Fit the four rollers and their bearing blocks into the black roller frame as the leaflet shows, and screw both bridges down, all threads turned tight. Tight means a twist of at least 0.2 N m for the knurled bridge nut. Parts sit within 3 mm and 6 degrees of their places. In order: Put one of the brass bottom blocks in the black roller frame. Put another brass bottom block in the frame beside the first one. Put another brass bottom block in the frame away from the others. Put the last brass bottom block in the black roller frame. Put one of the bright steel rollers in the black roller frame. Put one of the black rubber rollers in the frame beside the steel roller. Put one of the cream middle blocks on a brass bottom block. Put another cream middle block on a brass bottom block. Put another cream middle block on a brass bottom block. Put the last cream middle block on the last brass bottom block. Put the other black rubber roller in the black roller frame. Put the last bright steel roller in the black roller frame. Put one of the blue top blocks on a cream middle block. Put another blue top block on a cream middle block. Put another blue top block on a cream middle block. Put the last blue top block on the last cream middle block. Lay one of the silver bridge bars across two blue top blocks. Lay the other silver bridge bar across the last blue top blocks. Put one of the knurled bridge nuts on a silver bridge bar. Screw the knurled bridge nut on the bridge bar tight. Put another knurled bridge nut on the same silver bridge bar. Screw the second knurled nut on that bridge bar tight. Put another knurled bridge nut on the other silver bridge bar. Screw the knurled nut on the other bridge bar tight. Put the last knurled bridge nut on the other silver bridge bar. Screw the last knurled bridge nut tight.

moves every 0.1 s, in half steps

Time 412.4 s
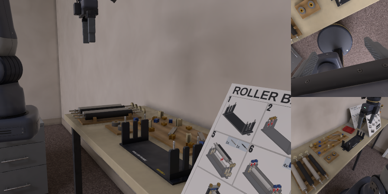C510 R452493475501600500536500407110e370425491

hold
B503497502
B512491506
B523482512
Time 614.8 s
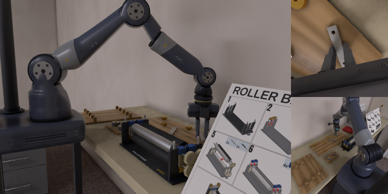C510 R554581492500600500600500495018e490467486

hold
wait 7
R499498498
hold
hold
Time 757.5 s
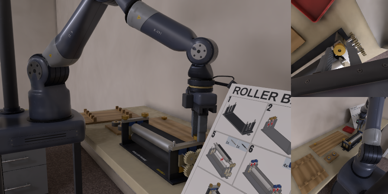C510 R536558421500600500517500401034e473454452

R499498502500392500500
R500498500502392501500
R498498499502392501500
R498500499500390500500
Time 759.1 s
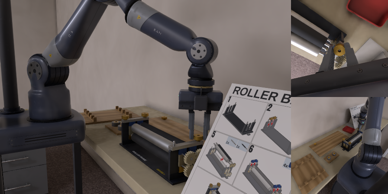C510 R536558421500600500597500474025e473454452

R498500499500610500500
R498500499498608499500
R498500501498608499500
R498500501498608499500
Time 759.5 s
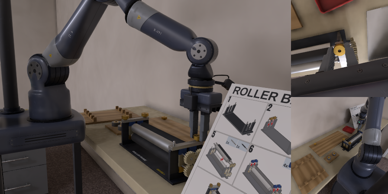C510 R536558421500600500546500411025e473454452

R498500501500608500500
R498500501500610500500
R498500501500608500500
R498498501498608499500
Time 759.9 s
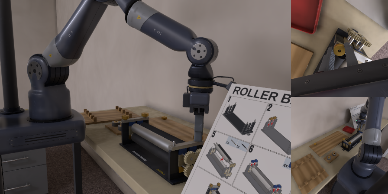C510 R536558421500600500466500406025e473454452

R498498501498608501500
R498498501499608502500
R498498501500610500500
R498498501498608499500
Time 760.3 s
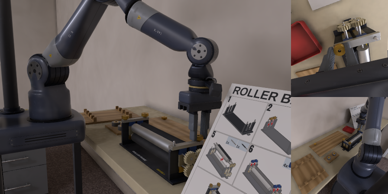C510 R536558421500600500408500461025e473454452

R499498502498610499500
R499498502498610499500
R499498502500608500500
R499498502500606500500
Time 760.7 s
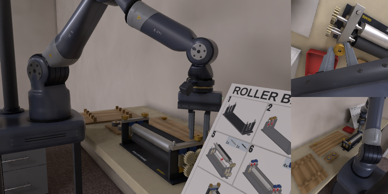C510 R536558421500600500409500542025e473454452

R499498502498608499500
R499498502498610499500
R499498502498608499500
R499498502498610499500
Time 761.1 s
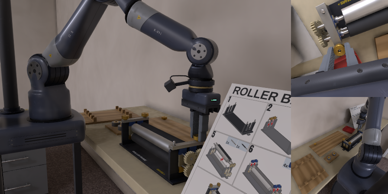C510 R536558421500600500468500595025e473454452

R499498502498602499500
R499498502498564499500
hold
R499498502500504500500
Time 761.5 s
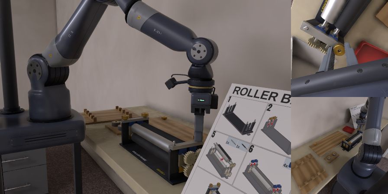C510 R536558421499600500517500599025e473454452

hold
R499498502500500500510
R499498502500500500509
hold
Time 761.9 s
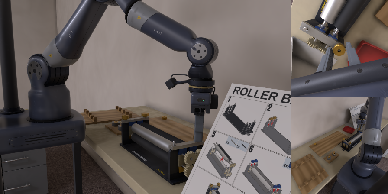C510 R536558421499600500518500598035e473454452

hold
hold
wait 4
R498498499500484500500
R498498499500464500500
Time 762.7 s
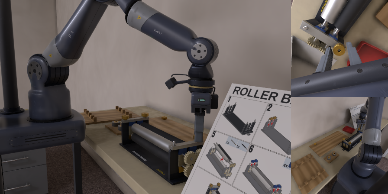C510 R536558421499600500513500599034e473454452

R500500500500438500500
R499500502500414500500
R499498502500402500500
R498498499502400499500
